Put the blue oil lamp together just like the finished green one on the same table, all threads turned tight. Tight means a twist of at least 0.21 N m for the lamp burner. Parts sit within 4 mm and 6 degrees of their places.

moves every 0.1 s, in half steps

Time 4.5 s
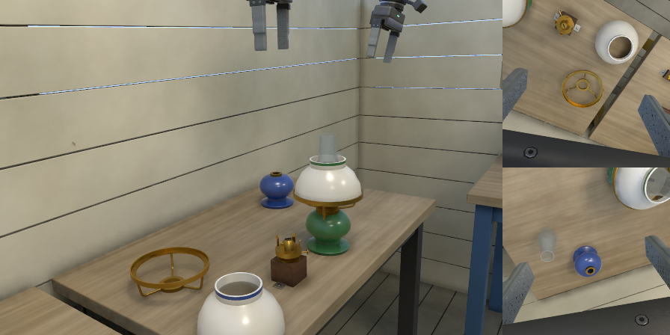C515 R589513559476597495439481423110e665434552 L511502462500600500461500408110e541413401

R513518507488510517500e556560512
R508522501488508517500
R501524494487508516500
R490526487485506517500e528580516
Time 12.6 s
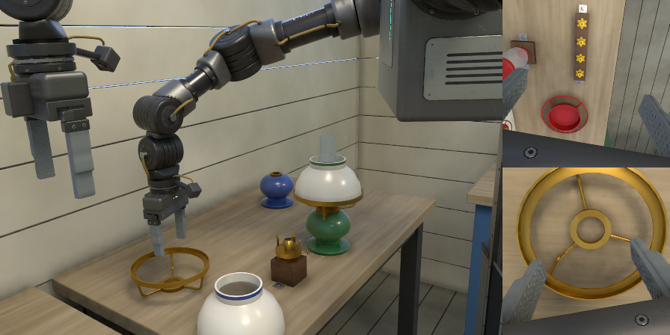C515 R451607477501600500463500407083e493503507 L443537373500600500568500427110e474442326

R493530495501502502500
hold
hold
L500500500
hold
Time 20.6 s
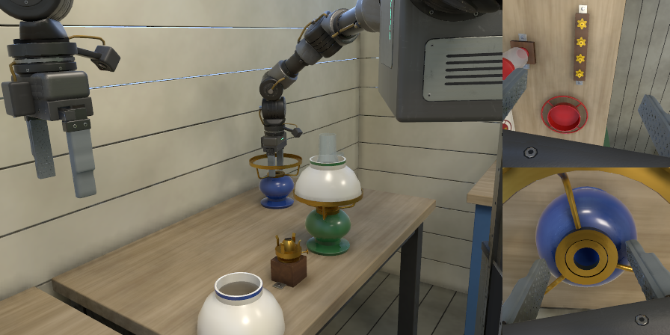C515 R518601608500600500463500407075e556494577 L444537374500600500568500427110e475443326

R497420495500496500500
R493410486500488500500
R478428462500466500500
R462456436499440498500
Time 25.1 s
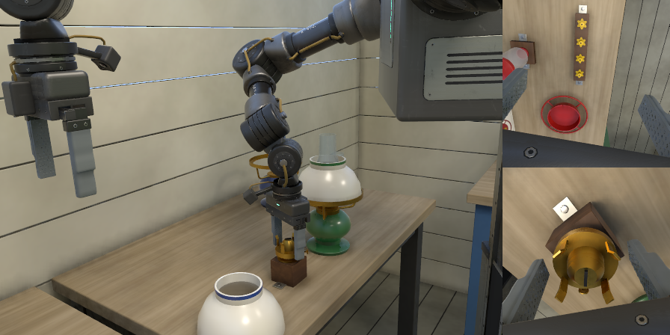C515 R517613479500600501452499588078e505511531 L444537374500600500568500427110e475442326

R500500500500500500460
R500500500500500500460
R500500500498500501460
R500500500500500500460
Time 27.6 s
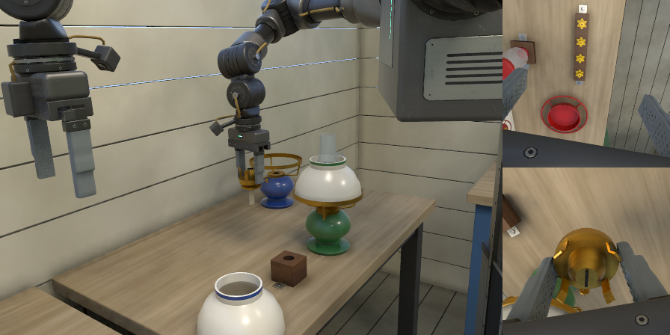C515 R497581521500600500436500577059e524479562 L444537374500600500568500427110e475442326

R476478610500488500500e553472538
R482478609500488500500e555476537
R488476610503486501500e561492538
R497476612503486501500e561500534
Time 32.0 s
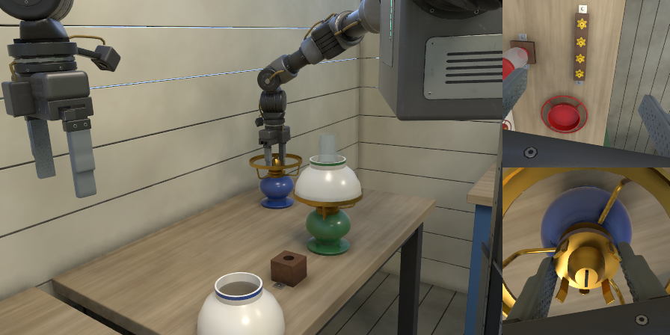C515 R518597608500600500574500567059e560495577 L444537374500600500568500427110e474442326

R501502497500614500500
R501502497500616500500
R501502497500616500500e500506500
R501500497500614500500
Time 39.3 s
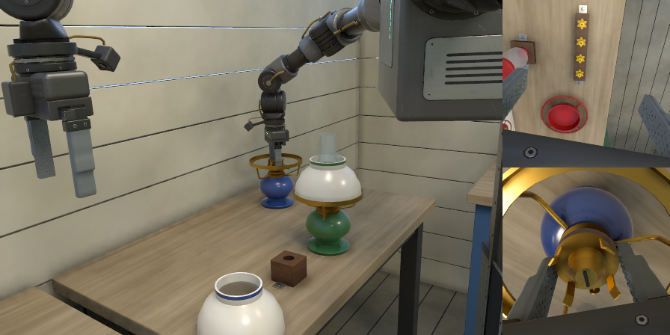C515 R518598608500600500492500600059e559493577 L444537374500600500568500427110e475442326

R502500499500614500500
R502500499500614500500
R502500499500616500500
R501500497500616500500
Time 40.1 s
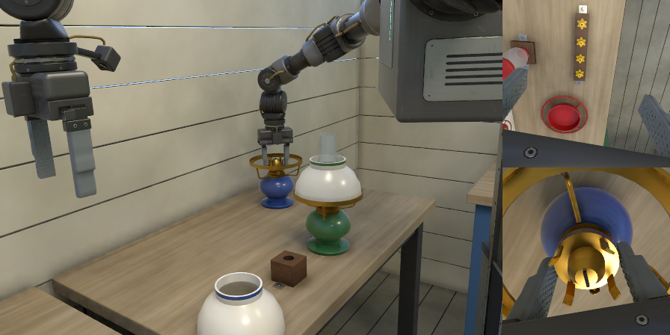C515 R518598608500600500600500504059e562498577 L444537374500600500568500427110e475442326

R501500497500614500500
R499500498500616500500
R499500498500614500500
R499500498500614500500
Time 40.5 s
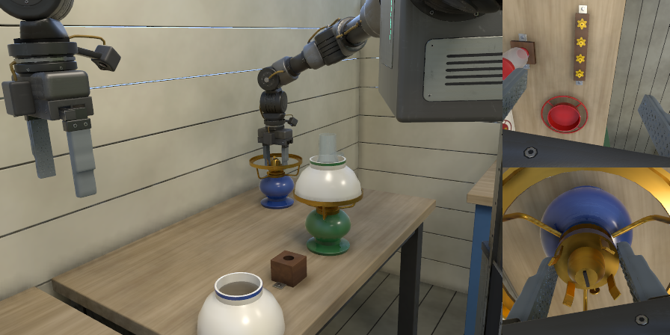C515 R518598608500600500573500432059e562501577 L444537374500600500568500427110e475442326

R499500498500616500500
R499500498500614500500
R499500498500614500500
R499500498500614500500e496506497
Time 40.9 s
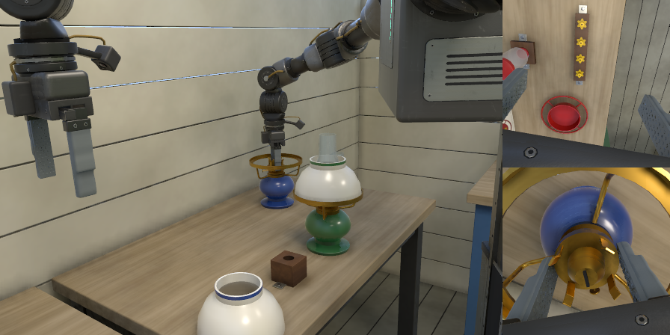C515 R518598608501600500501500400059e563503576 L444537374500600500568500427110e475442326

R499500498500616500500
R497500499500616500500
R497500499501616502500
R498500501501614502500
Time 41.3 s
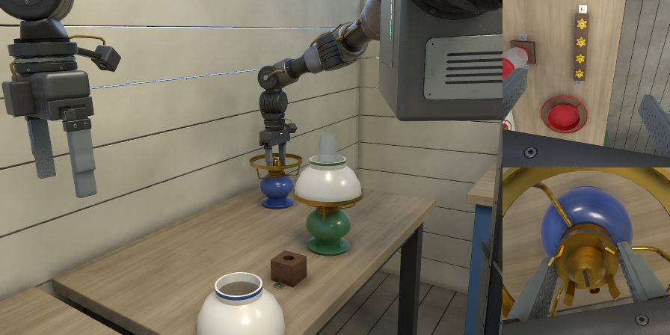C515 R518598608501600500429500430059e563505576 L444537374500600500568500427110e474442326

R498500501500614500500
R498500501500616500500
R500500500500608500500
R500500500501570502500
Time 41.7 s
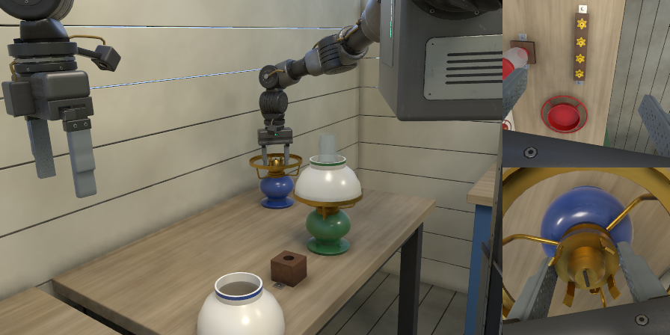C515 R518598607500600499400500501059e563508575 L444537374500600500568500427110e474442326

hold
hold
hold
R500500500500500500514
hold
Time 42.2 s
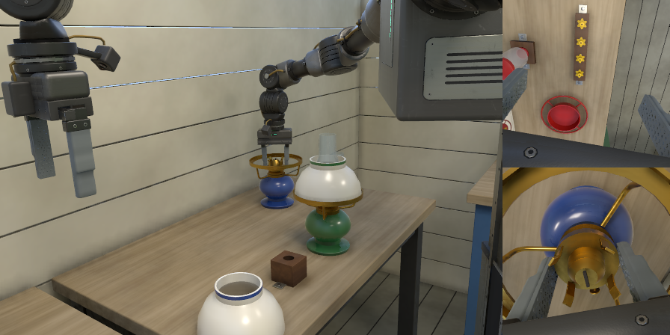C515 R518598607500600500401500514059e563508575 L444537374500600500568500427110e474442326

hold
hold
hold
hold
R500498500500476500500
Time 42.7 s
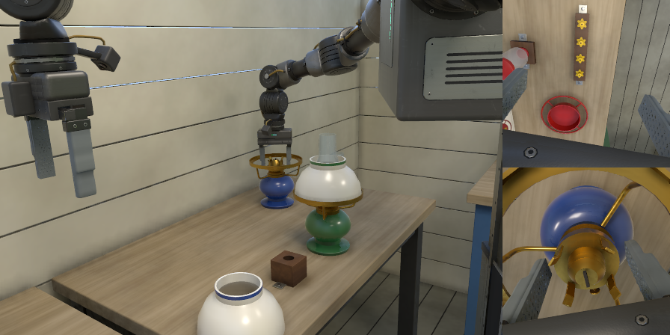C515 R518598608500600500401500514073e563508575 L444537374500600500568500427110e474442326

R500498500500434500500
R500496500500400500500
R500498500500386500500e500482504
R500498500500386500500
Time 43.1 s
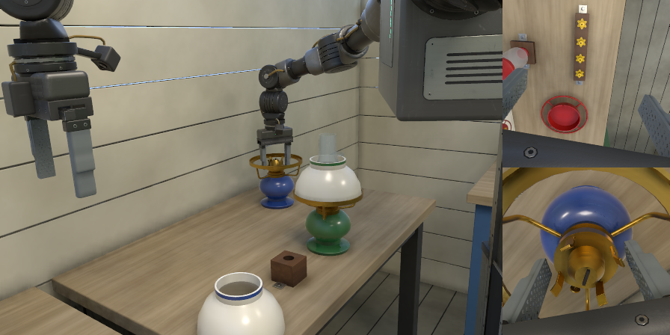C515 R518598608500600500410500456073e563506575 L444537374500600500568500427110e474442326

R500498500500386500500
R500496500500386500500
R500496500500384500500
R502498499500384500500
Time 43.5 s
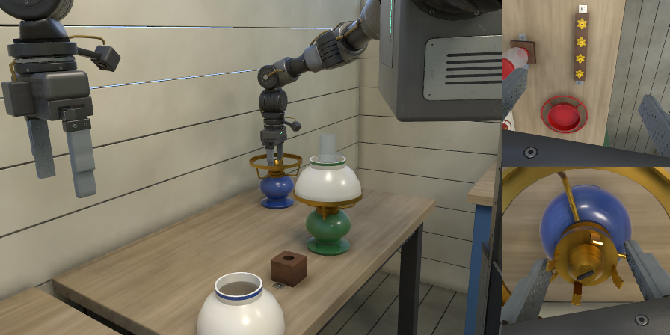C515 R518598608500600500469500405073e563503576 L444537374500600500568500427110e475442326

R500500500500384500500
R500500500500386500500
R500500500500386500500
R500500500500386500500
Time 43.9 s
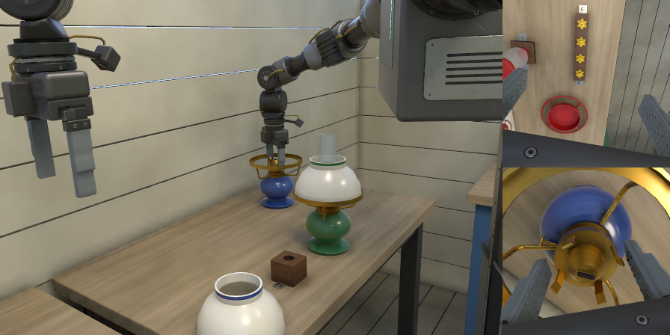C515 R518598608500600500547500412073e562501577 L444537374500600500568500427110e475442326

R500500500500384500500e495482503
R500500500500386500500
R500498500500386500500
R500498500500386500500
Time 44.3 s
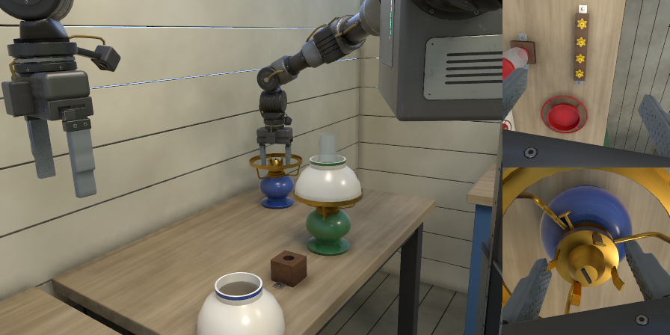C515 R518598608500600500596500472073e561498577 L444537374500600500568500427110e474442326

R500500500500386500500
R500500500501384502500
R499500498501386502500
R500498500500386500500
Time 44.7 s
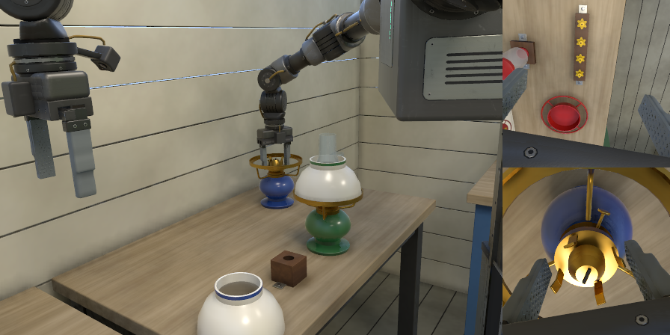C515 R518598608500600500587500550073e561496577 L444537374500600500568500427110e474442326

R500500500500384500500
R500500500500384500500
R502500499500386500500
R502502499500386500500
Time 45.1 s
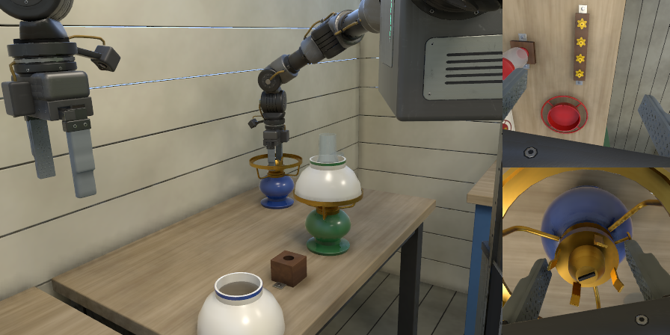C515 R518598608500600500524500597073e560494578 L444537374500600500568500427110e474442326

R500502500500384500500
R500502500500384500500e488484499
R498502501500386500500
R499502498500386500500
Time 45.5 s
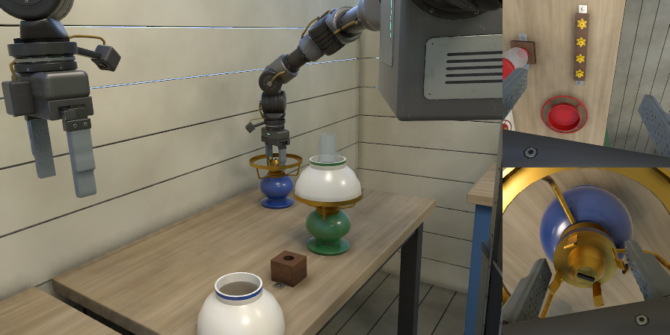C515 R518598608500600500447500585073e558492577 L444537374500600500568500427110e474442326

R499500498500386500500
R502498499500410500500
R500500500500452500500
R500500500
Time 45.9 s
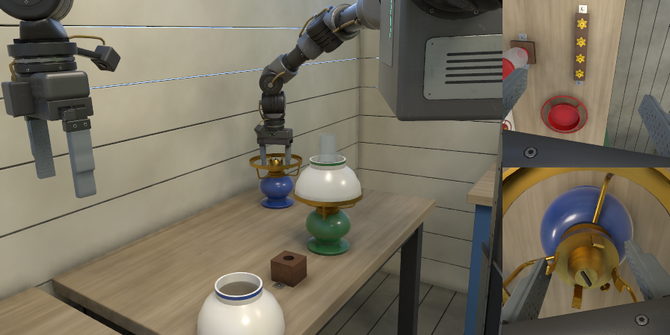C515 R518598608500600500408500539073e557490577 L444537374500600500568500427110e474442326

R500500500
R500500500500502500460
R500500500500502500460
R500498500500500500460
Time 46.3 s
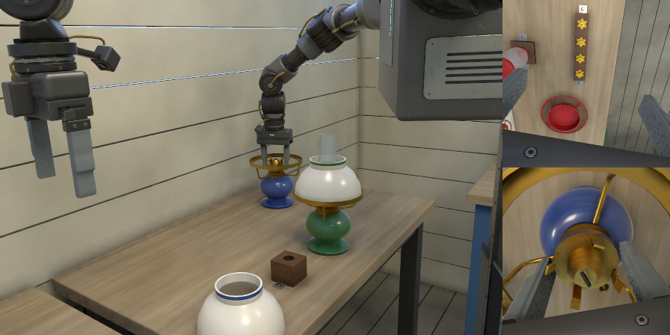C515 R518598608500600500408500539059e557490577 L444537374500600500568500427110e474442326

R500498500500500500460
R500498500500500500490
R500498500500500500490
R500498500500524500490
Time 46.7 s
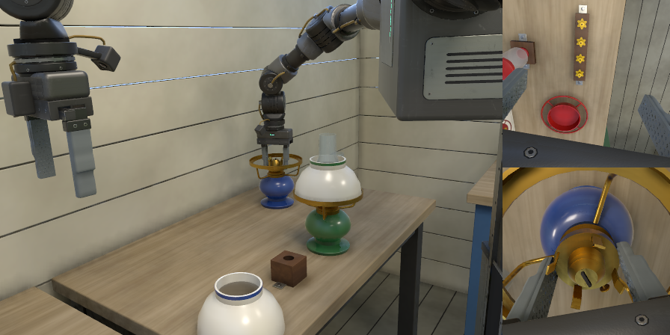C515 R518598608500600500408500540059e557490577 L444537374500600500568500427110e474442326

R500500500500564500500
R500500500500598500500
R500500500500608500500
R500500500500612500500
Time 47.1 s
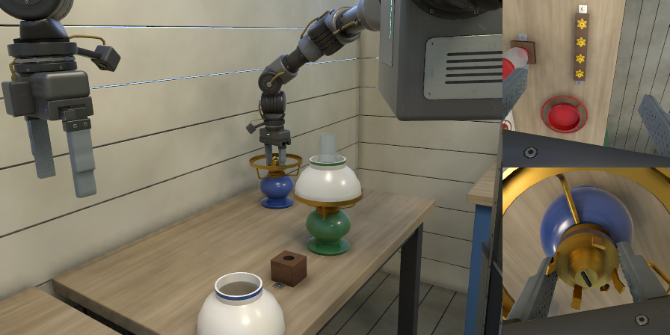C515 R518598608500600500443500582059e558492577 L444537374500600500568500427110e474442326

R500500500500612500500
R500502500500610500500
R502502499500612500500
R502502499500612500500
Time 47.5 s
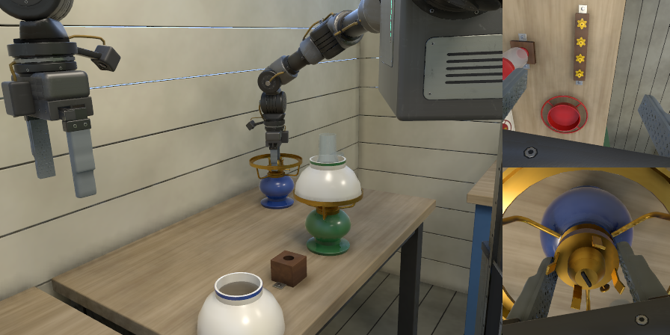C515 R518599608500600500527500596059e560495577 L444537374500600500568500427110e474442326

R502502499500610500500
R502502499500610500500
R501502497500610500500e504506500
R501502497500612500500
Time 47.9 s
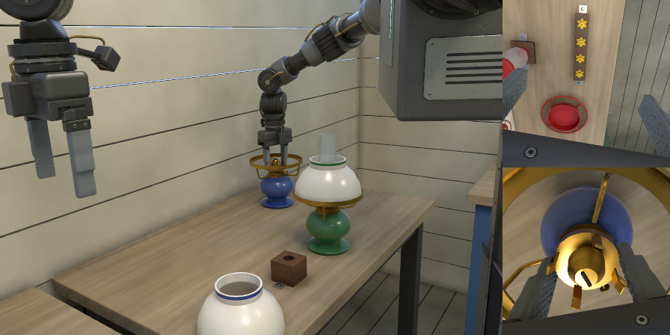C515 R518599608500600500587500550059e561497577 L444537374500600500568500427110e474442326

R501504497500610500500
R501504497500610500500
R501504497500610500500
R499504498500612500500
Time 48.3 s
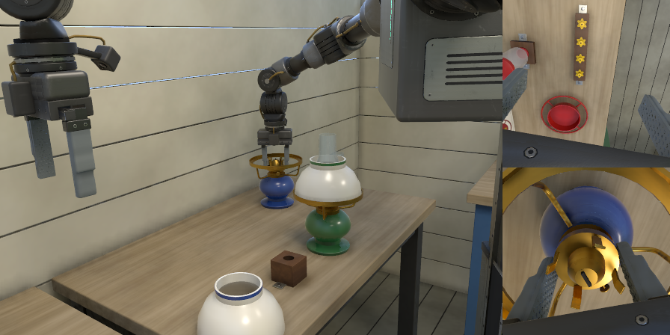C515 R518599608500600501599500484059e562499577 L444537374500600500568500427110e475442326

R499504498500610500500
R499504498498612501500
R499506498498612501500
R499506498500610500500
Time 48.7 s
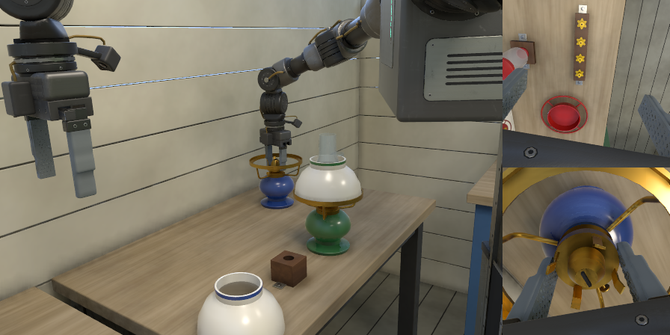C515 R518599608500600500551500414059e562502576 L444537373500600500568500427110e475442326

R499506498500610500500
R499506498500602500500
R500504500498584501500
R500504500498568501500e499502498
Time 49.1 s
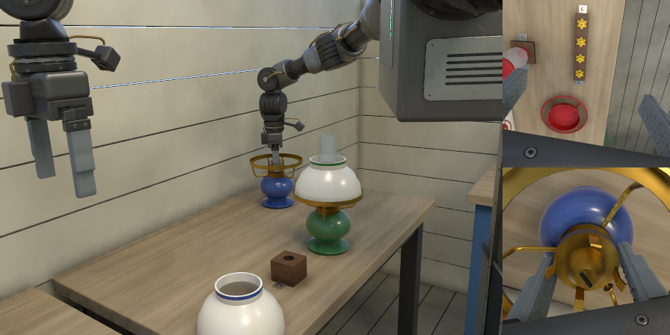C515 R518599608501600500490500401060e562505576 L444537374500600500568500427110e475442326

R497504499499562503500
R499504498501550502500
R500504500500526500500
hold
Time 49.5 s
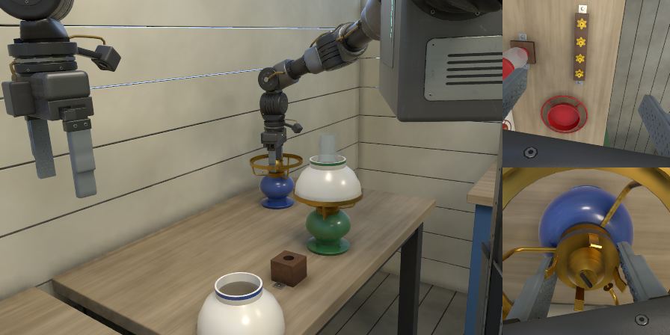C515 R518599607500600500464500407059e562505576 L444537373500600500568500427110e475442326

R499502503500502500500
hold
R499504503500502500500
R499504503500504500500
R499504503500506500500
